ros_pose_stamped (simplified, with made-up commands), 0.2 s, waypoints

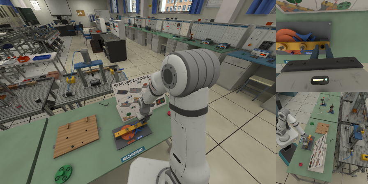R 401 169 78, 0 0 -100, 62 -79 0, 21. Base. Camera 7 161 715, 75 10 -65, 13 -99 0
pose: {position: {x: 0.4008, y: 0.1685, z: 0.0778}, orientation: {x: 0.946, y: 0.325, z: 0.002, w: 0.001}}
gripper: {position: 0.0213}
base: {forward: 0.0000, left: 0.0000, turn_left: 0.000}

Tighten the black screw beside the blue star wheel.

pose: {position: {x: 0.4020, y: 0.1677, z: 0.0776}, orientation: {x: 0.927, y: 0.374, z: 0.002, w: 0.001}}
gripper: {position: 0.0263}
